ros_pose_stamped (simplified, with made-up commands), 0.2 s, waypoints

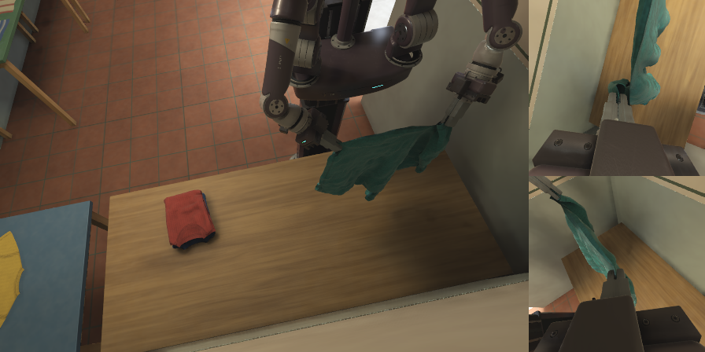R 420 -178 1377, 35 72 -60, 90 -44 -1, 3. L 418 148 1387, 44 -37 -82, -89 -10 -44, 5. Base. Camera 813 -404 2073, -44 1 -90, 18 98 -7
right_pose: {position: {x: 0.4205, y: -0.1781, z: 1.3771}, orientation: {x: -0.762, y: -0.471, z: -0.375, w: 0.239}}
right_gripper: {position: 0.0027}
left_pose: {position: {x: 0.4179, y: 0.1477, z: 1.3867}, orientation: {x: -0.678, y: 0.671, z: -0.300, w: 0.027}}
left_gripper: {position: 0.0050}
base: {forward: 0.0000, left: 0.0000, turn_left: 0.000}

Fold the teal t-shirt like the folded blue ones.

right_pose: {position: {x: 0.5151, y: -0.1743, z: 1.2866}, orientation: {x: -0.760, y: -0.471, z: -0.379, w: 0.240}}
right_gripper: {position: 0.0000}
left_pose: {position: {x: 0.5143, y: 0.1489, z: 1.2984}, orientation: {x: -0.677, y: 0.671, z: -0.299, w: 0.029}}
left_gripper: {position: 0.0044}
base: {forward: 0.0001, left: 0.0005, turn_left: 0.000}
